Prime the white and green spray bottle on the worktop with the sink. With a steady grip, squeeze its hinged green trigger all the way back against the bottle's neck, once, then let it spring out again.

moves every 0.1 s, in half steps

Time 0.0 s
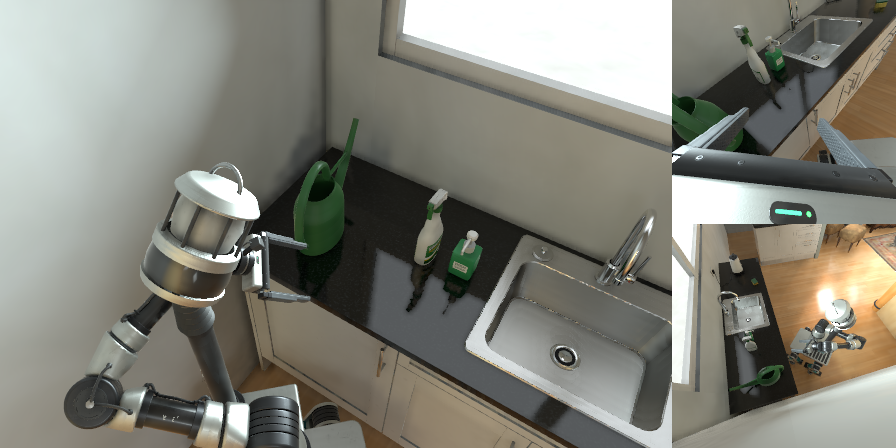C548 R483760442574561528507534406128e382745354

hold
R491492504500498500500
R476478511503494501500
R457458521505488502500
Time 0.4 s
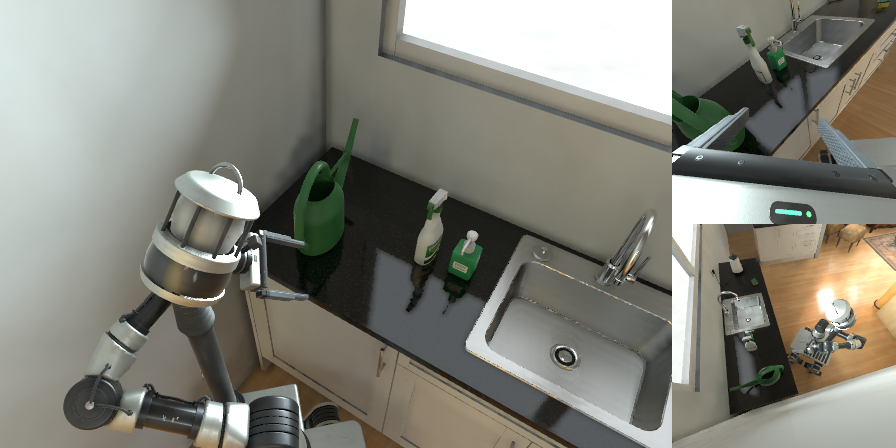C548 R481758443573561530509534407128e382744353

R439440530507484502500
R424422535510482503500
R412408540511480502500
R410398538512480504500
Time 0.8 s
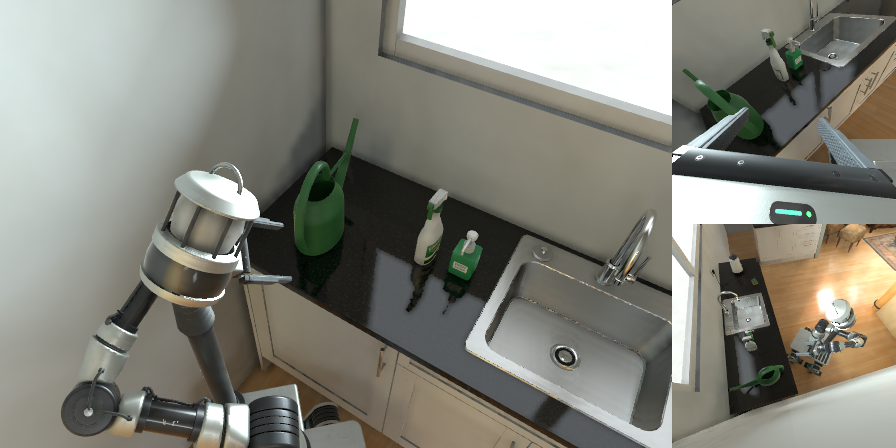C548 R468745448569560540518540410128e383741350

R409392537512478504500e518460480
R412386533514480503500e521454483
R415380530516480503500
R421376528516482503500
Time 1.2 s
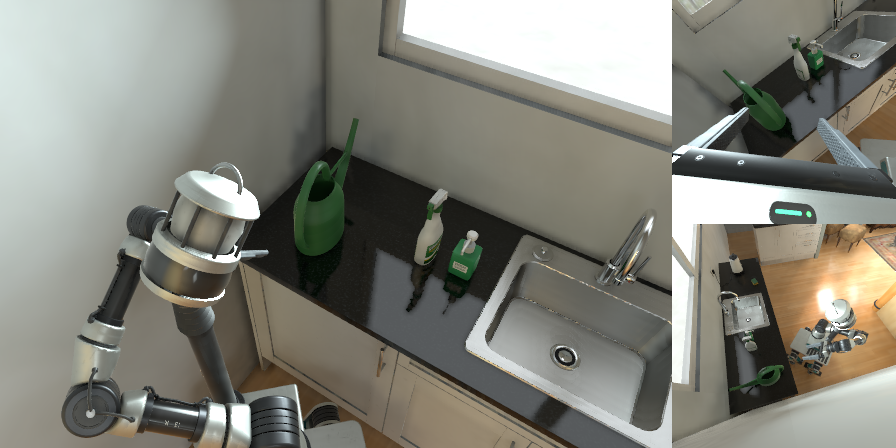C548 R455728453563558551526546415128e386734347

R426374524516482503500e515472518
R431372520518482502500e514474520
R435368514519484499500e517470517
R437364509521484499500e521464511
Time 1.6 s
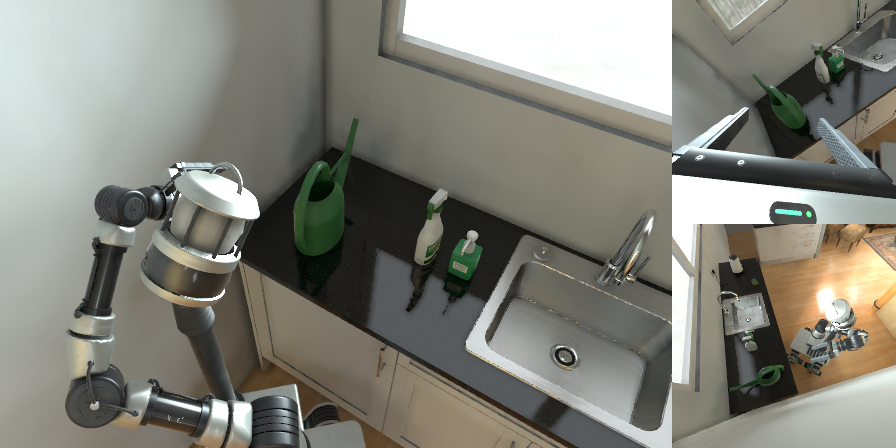C548 R441704457556553564535555424128e389729350

R441362503523484498500e518472519
R445362495525484497500
R445360491526484496500
R449360483528486496500
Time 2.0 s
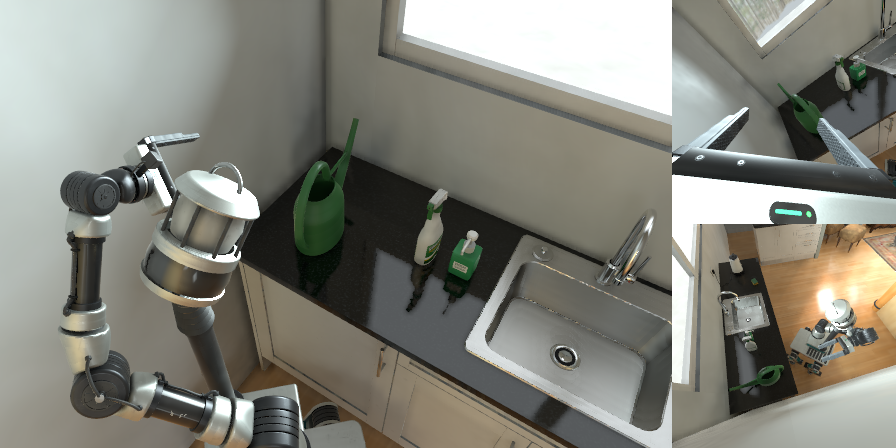C548 R432681456551542575542564436128e393724352

R450360476530486495500
R451362467529486493500
R451362461531484491500e529466480
R453362454532484488500e528468477
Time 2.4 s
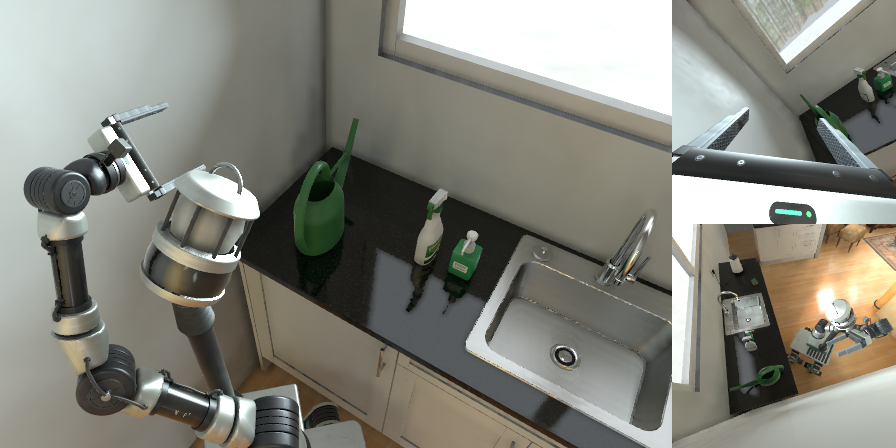C548 R424658451546527585549572451128e397718351

R454364447532484488500e526472473
R457366437533486485500e521476471
R459370430532486482500
R463376420532486477500
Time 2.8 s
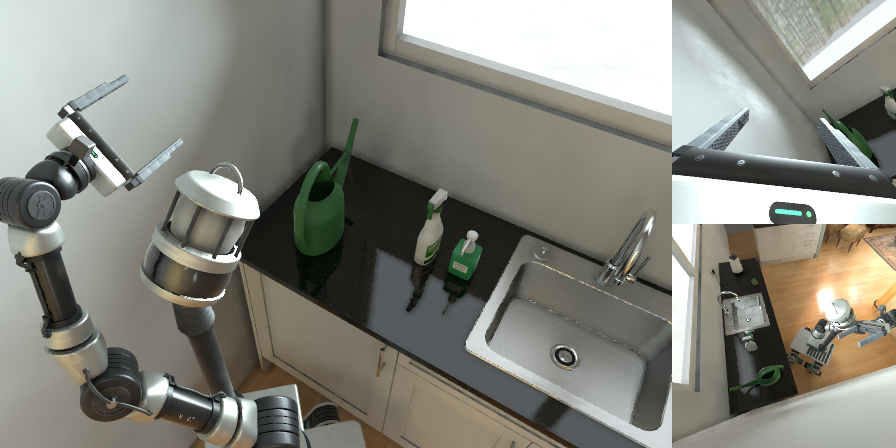C548 R417638442541509591557575466128e402713347

R467382412531488473500
R478390402529490470500
R487396392528492466500e508502435
R503408383524494463500
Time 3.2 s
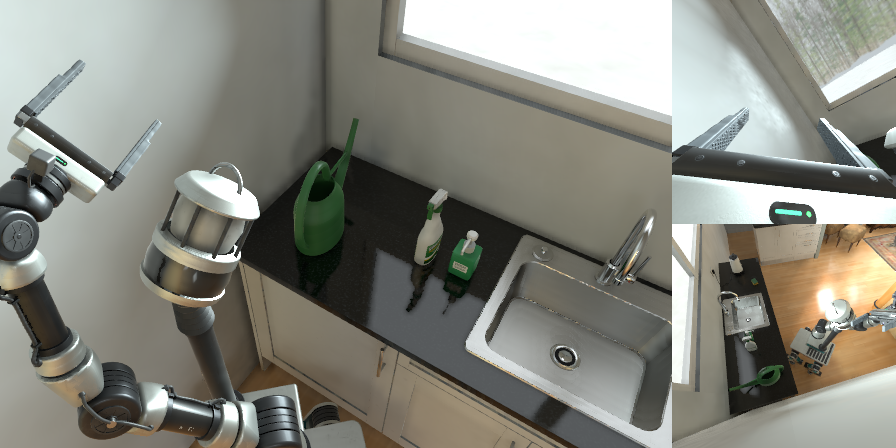C548 R413617424533485593573567484128e403712339

R522420376520496462500
R546438380516500464500
R568452385511502468500e509516428
R590470398507502474500
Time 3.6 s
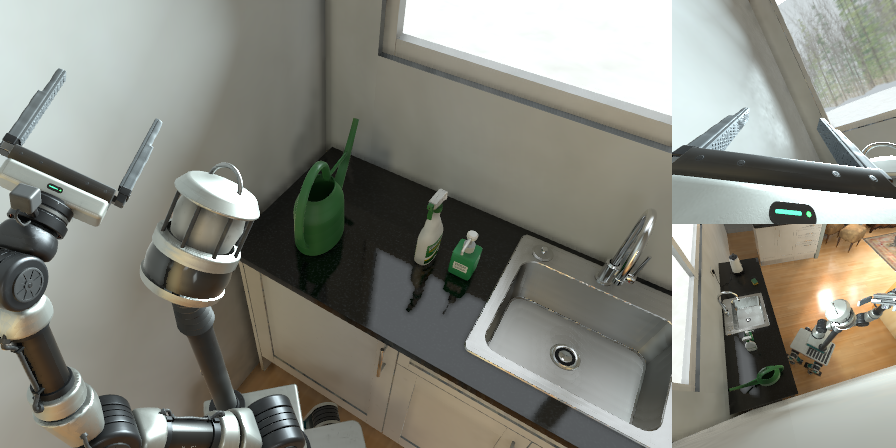C548 R421607404528471591585551490128e405714325

R607484415501502480500
R624502438494500489500
R635516462486498497500
R638532486480494503500e567470451
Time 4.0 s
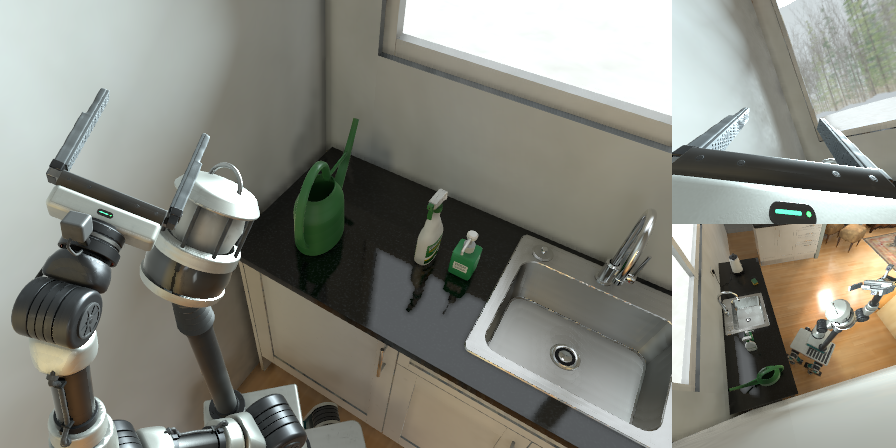C548 R441607393525473593588545489128e411713314

R637542506474492510500e574462463
R633552523471490515500e579456477
R627560535468488518500
R623566543467486519500
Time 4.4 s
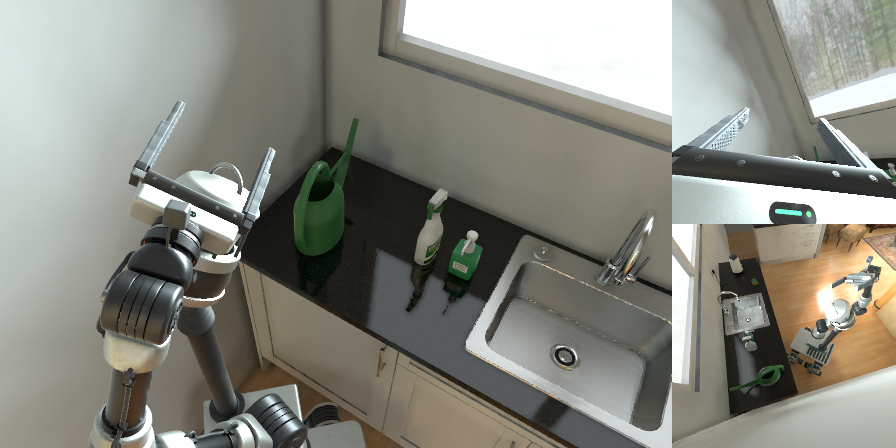C548 R463615397521490597585550487128e424706309

R620570546467486519500
R617574550464486518500
R613578551466488517500e581452527
R613578551466490517500e581454533
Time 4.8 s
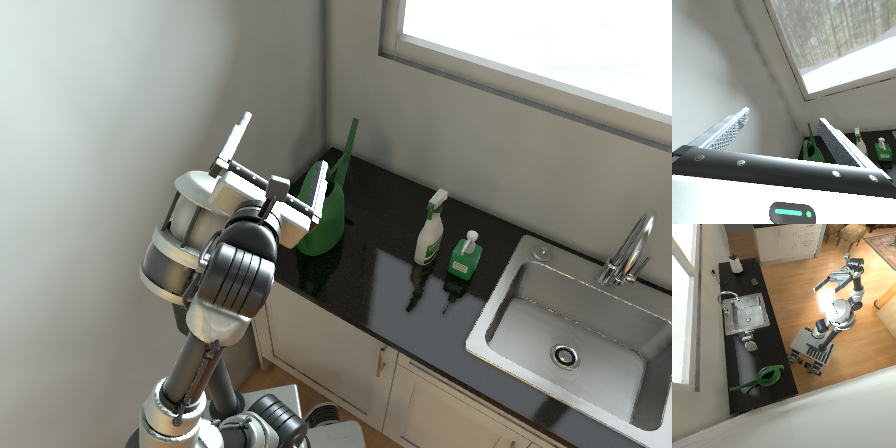C548 R482628405513511599581556483128e437698312

R613580551467490515500e581458538
R614580547466492513500e577460546
R613582545469494509500e573464552
R612584543471494507500e569468557
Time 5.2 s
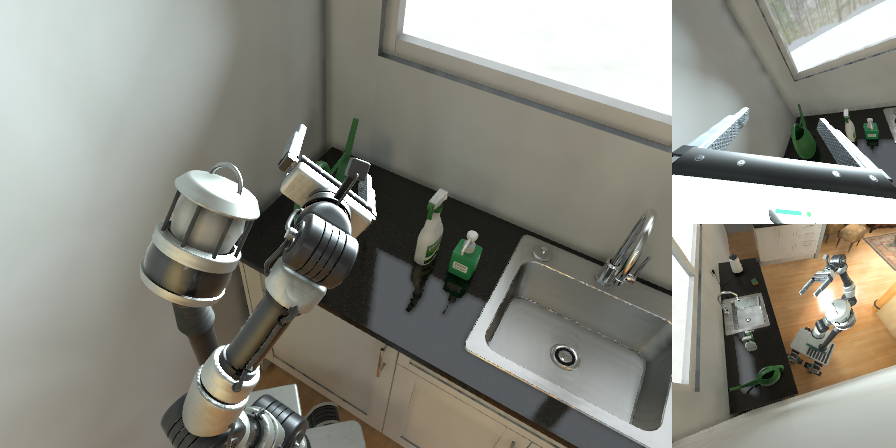C548 R501641413506530595578558476128e450691319

R612584541472496504500e566472563
R612586541470496501500e564474568
R611590539471496498500
R607592541472494494500
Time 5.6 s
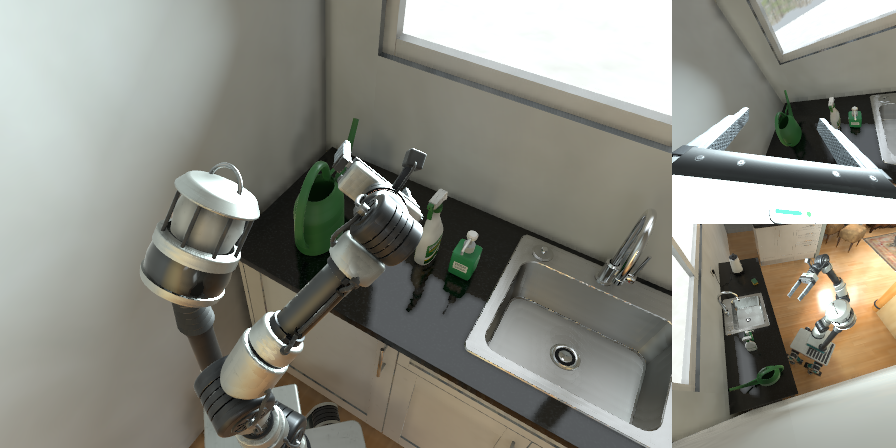C548 R520656420503546589579554469128e461687330

R604596542473492491500
R599598546474488487500
R594600550475484484500
R589602554480480480500
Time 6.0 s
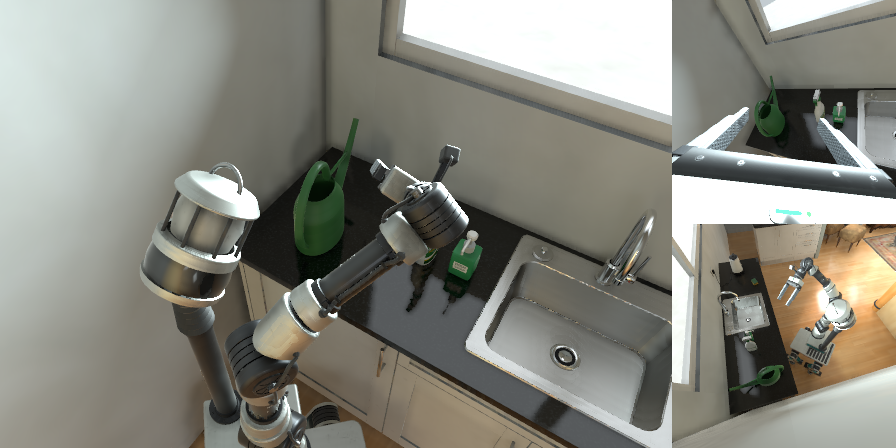C548 R536672428501558581585543468128e470685344

R584604558484476480500
R581604561490474480500
R578602565495472481500
R577602567501470480500
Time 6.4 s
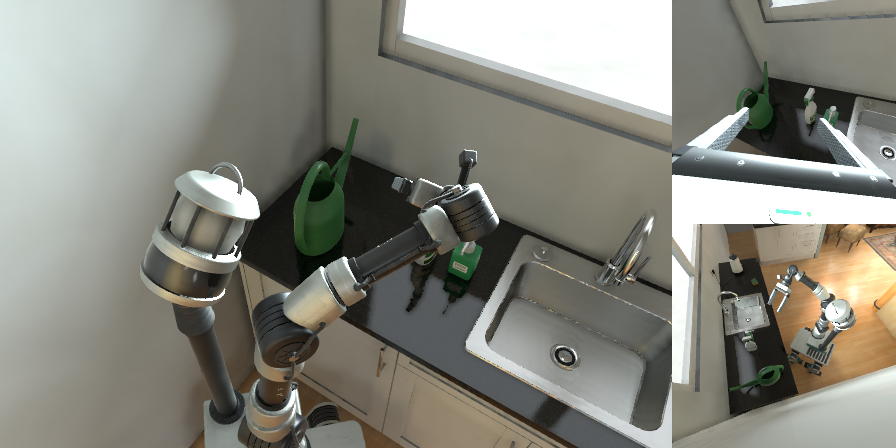C548 R550689438495563577593531480128e479686357

R576600565506470481500
R579600566508470482500
R577598567511470483500
R573600569513470484500
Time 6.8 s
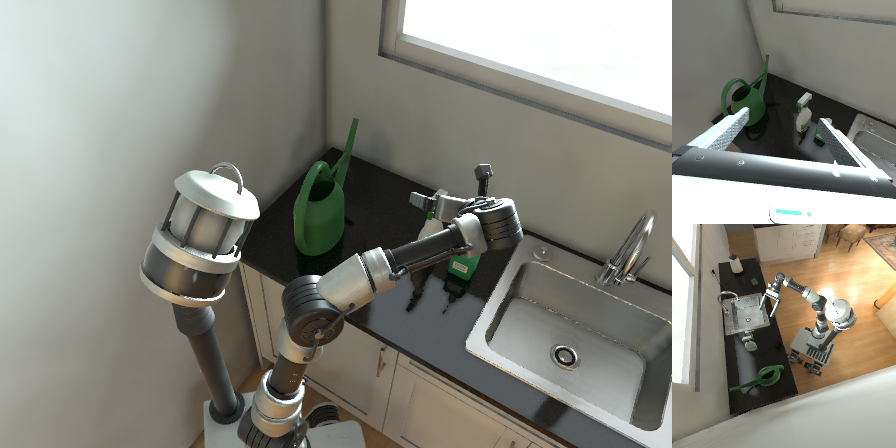C548 R563706449487560579598522499128e490690368

R567600571515470488500e584548569
R562602573517470489500
R557602577518468491500
R554604576521468492500
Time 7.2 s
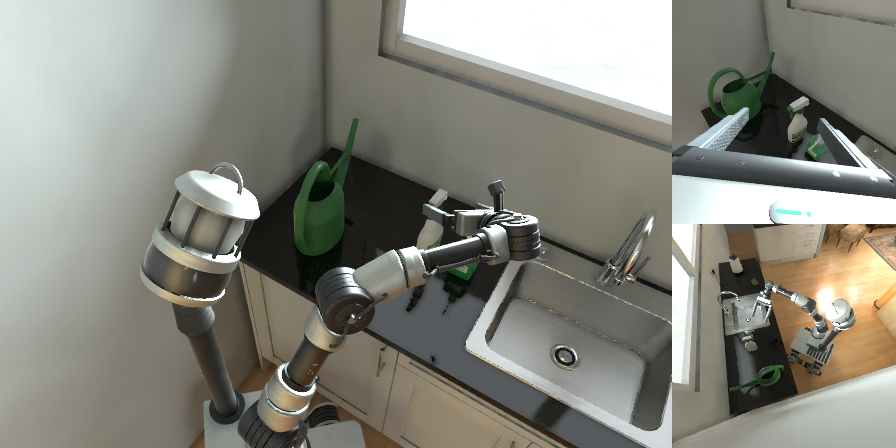C548 R572721460478555581597516516128e504699379

R550606575523466493500
R543610574524466495500
R540612572526466495500
R535606564525470497500
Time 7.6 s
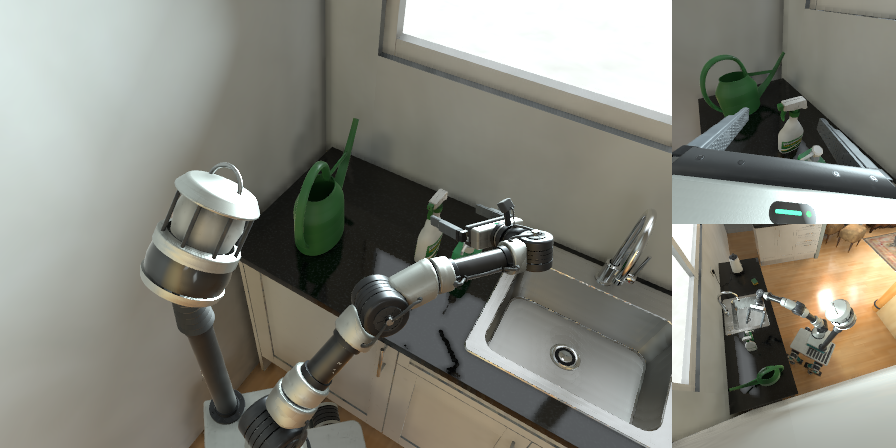C548 R580741474461544581592508540128e522715387

R528598551525474497500
R520584537521478499500
R514568527516482498500
R511548517512488498500
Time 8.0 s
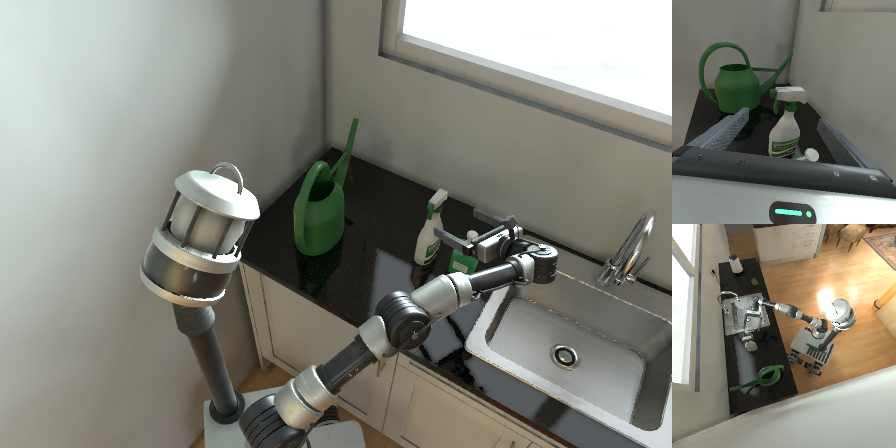C548 R584755480451536580586501552128e536734390

R506528511
hold
R501504502
hold
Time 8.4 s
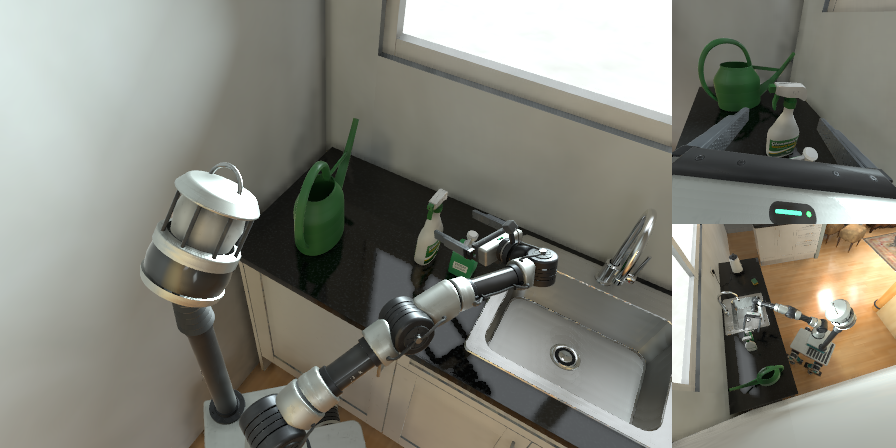C548 R584758481450534580585500553128e539739391

hold
R499502503500500500491
R490506514
R482514530500500500483
R469520548
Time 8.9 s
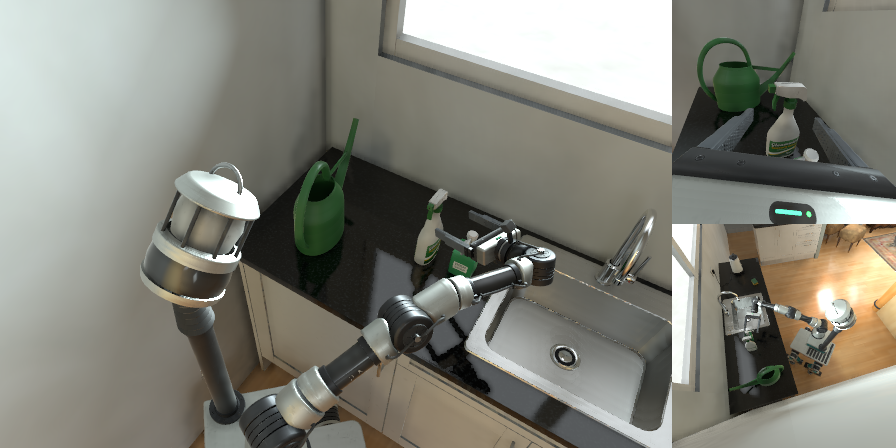C548 R583758483450534580585500553111e538739392

R461526562500500500491
R456530570
R455532573500500500492
R459530567
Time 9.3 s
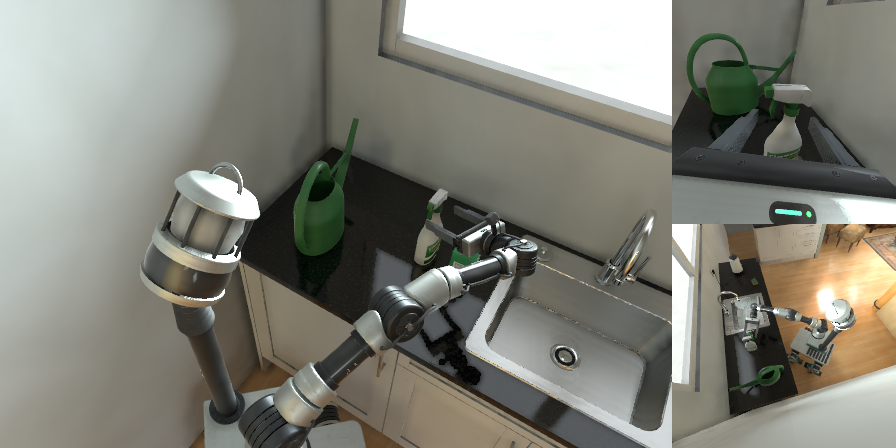C548 R576763494450534580585500553094e533738398

R466526556500500500491
R473518542
R483514530498500501486
hold
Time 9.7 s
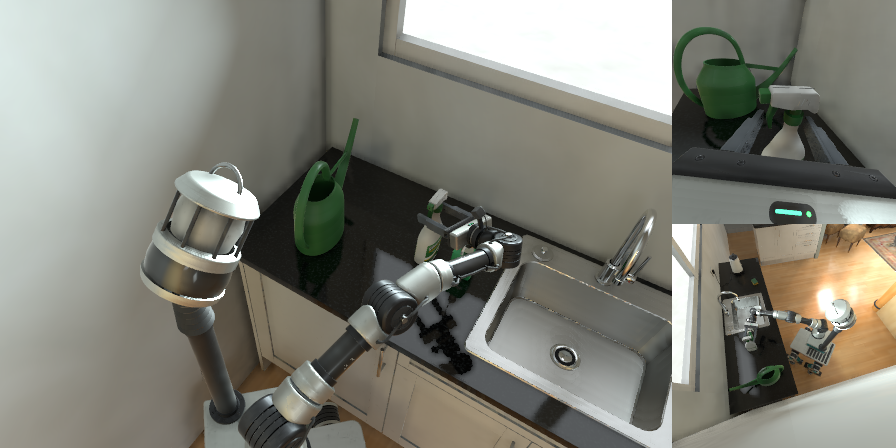C548 R571767502450534580585500553071e530738402

R499504509500500500491
R503500503
R504500505500500500490
R506500504500500500491
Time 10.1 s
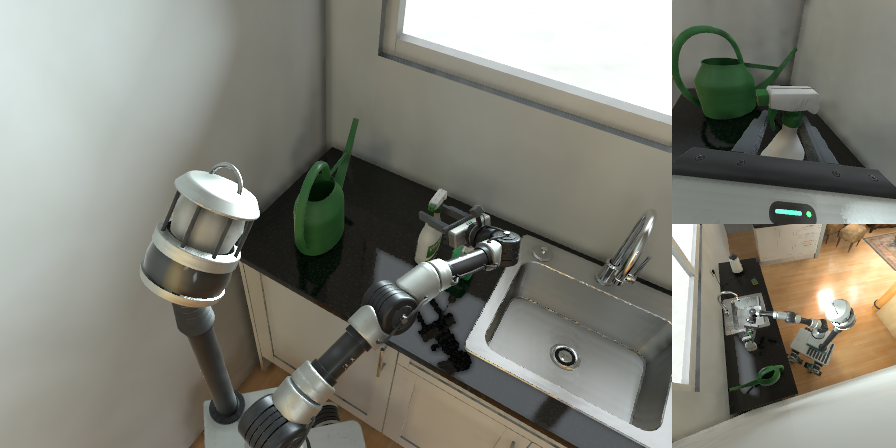C548 R571767503450534580585500553056e531740402

hold
R505500502
R503500501500502500495
hold
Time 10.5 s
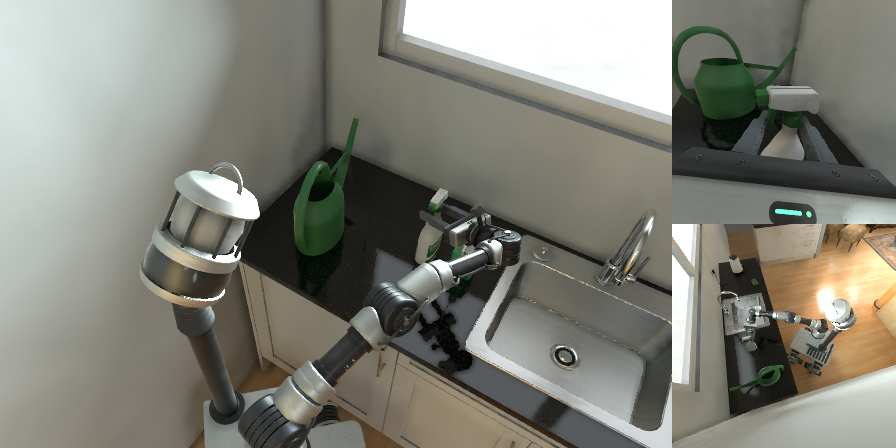C548 R572767504450534580585500553057e532742402

R500500500499500498490
R500500500500500500490
R500500500498500501490
R500498500498500501490
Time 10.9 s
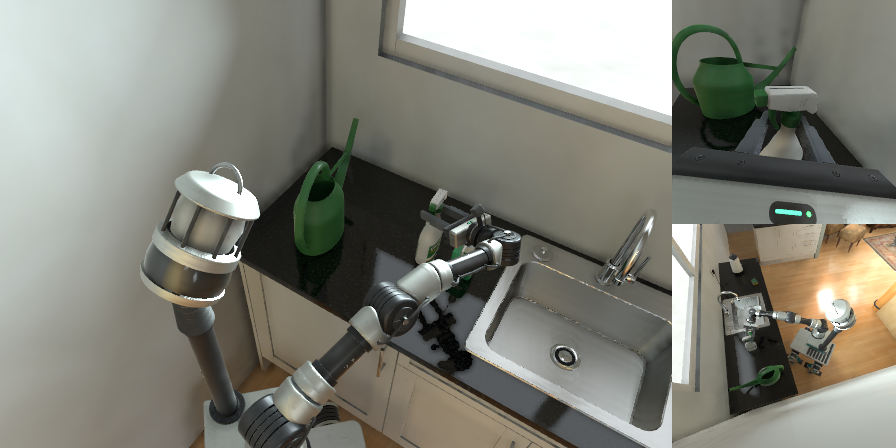C548 R572767504450534580585500553051e531741402

R500500500498500501490
hold
hold
hold
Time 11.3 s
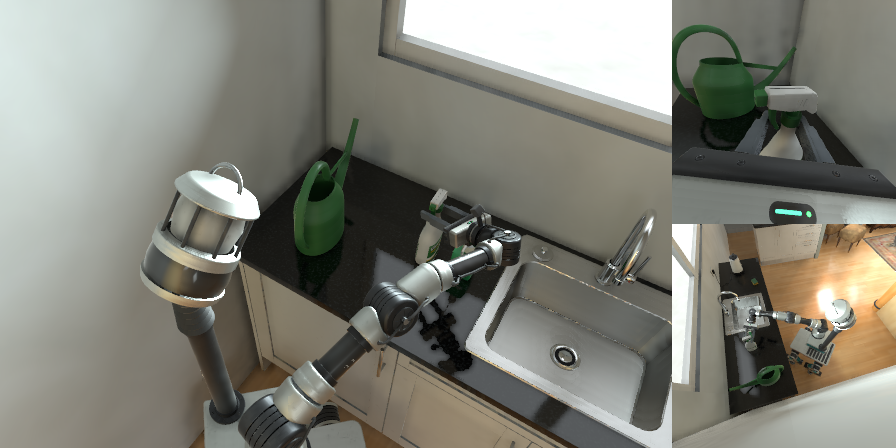C548 R572767504450534580585500553051e532741402

R497500499500500500504
R495500498500500500510
R492500497498500501503
R494500496498500501513
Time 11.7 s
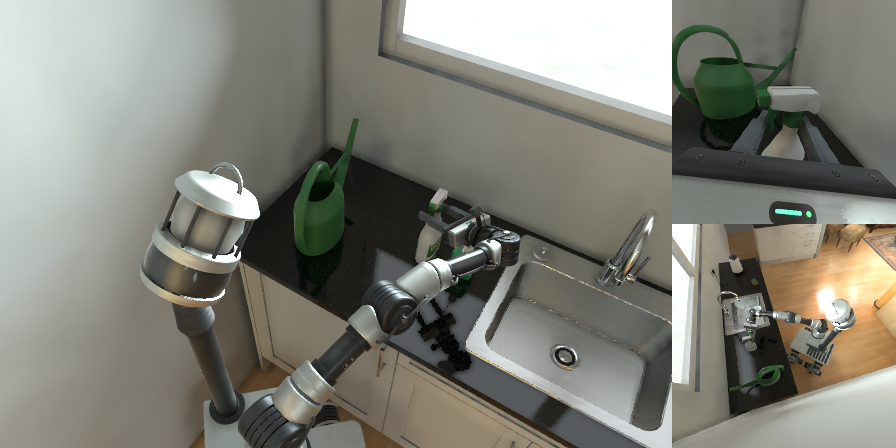C548 R571767504450534580585500553058e531740402

hold
hold
hold
R499500498500500500528
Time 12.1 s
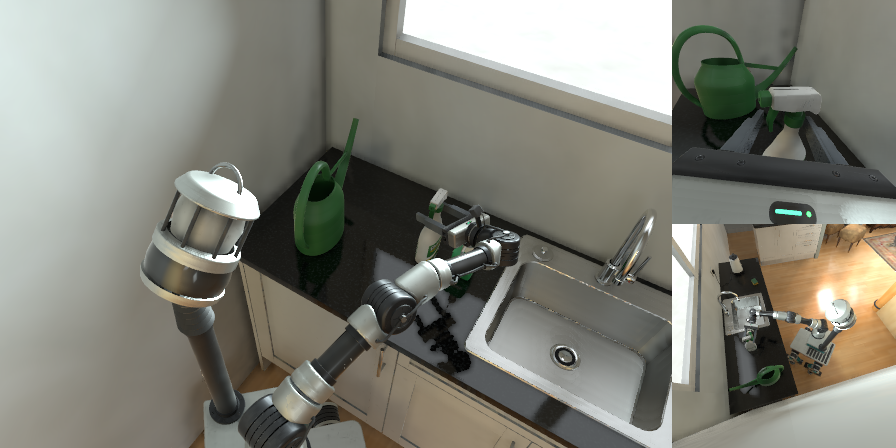C548 R571767503450534580585500553085e530739402

R503496492
R510492481500500500532
R521486466
R528480451
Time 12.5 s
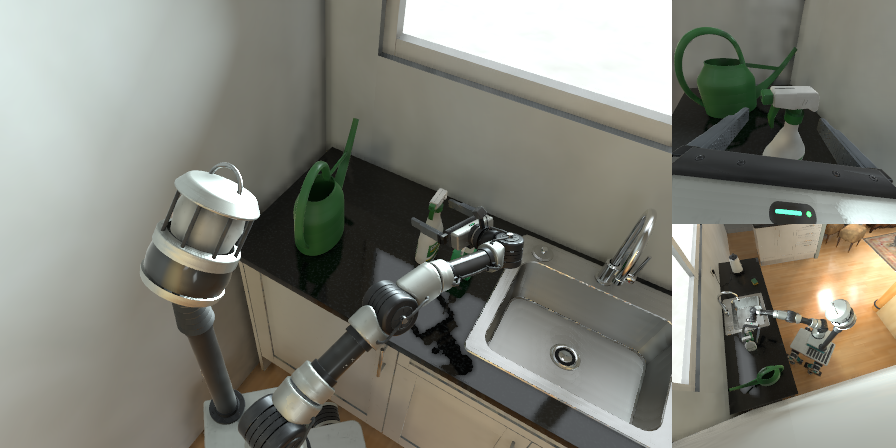C548 R573766500450534580585500553128e531738401

R537472435
R541468422
R545466410
R539466406
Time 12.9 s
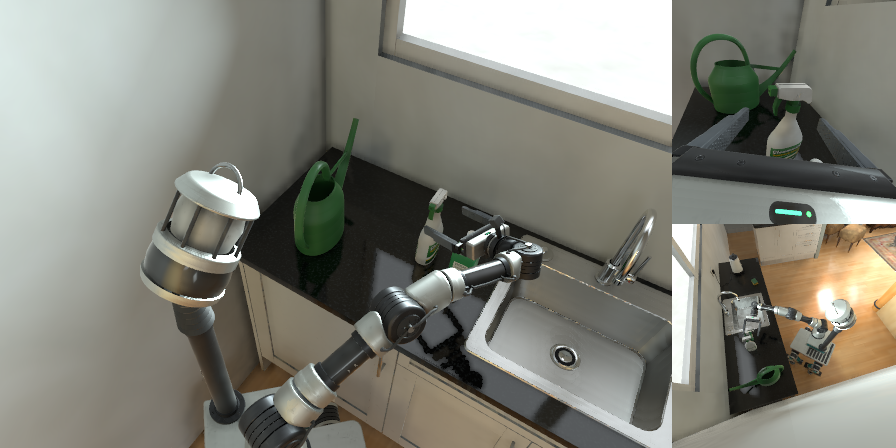C548 R580761487450535580585500553128e534736395

R531468411
R522474421
R515482437
R507486450
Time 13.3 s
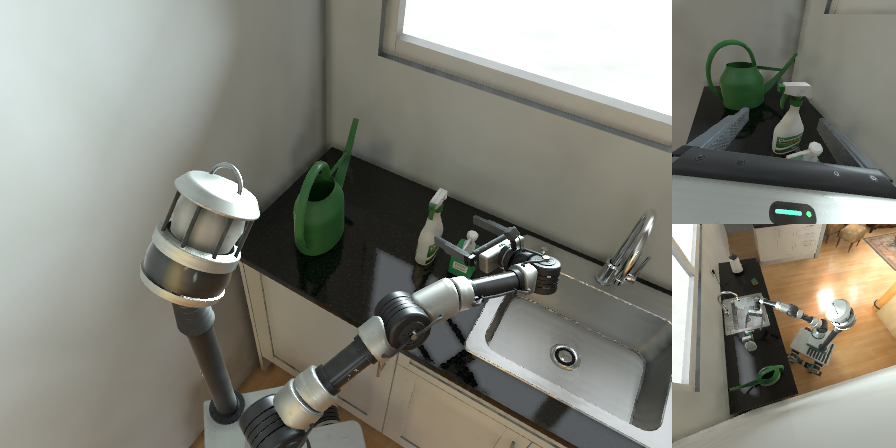C548 R583756474450534580585500553128e536732389

R503492469
hold
hold
hold
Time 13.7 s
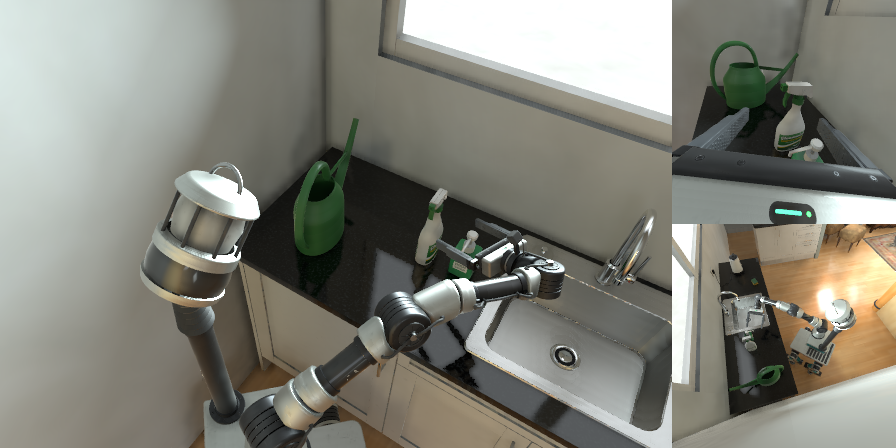C548 R584755471450534580585500553128e535730388

hold
hold
hold
hold
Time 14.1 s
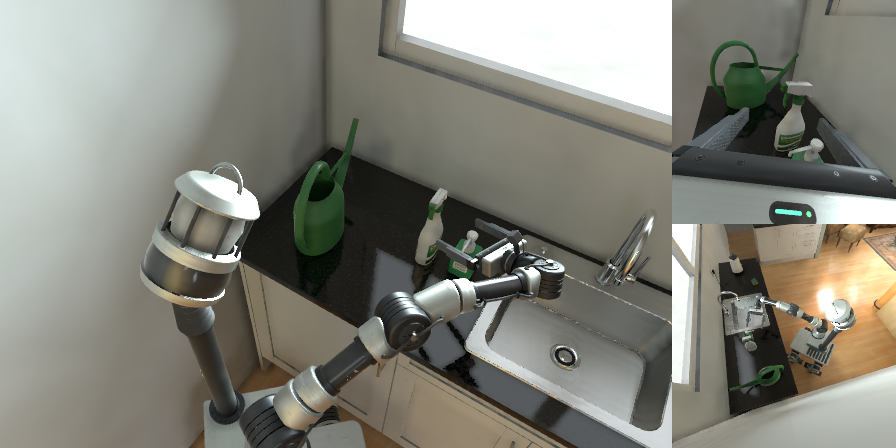C548 R584755471450534580585500553128e535730388

hold
hold
hold
hold
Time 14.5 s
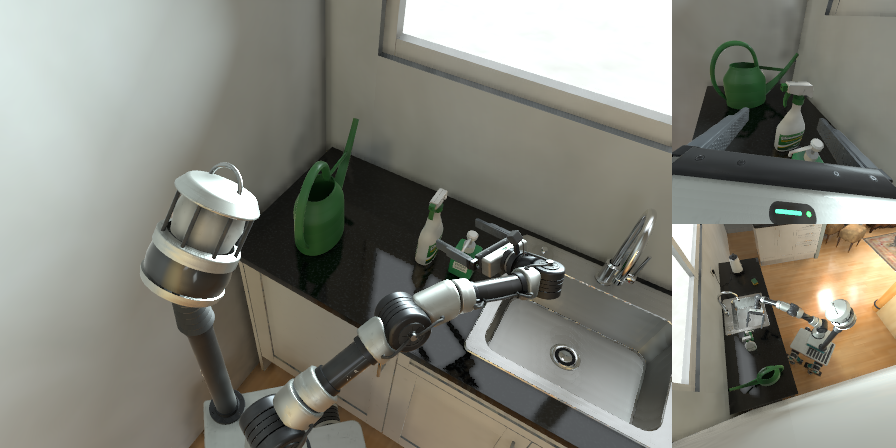C548 R584755471450534580585500553128e535730388

done
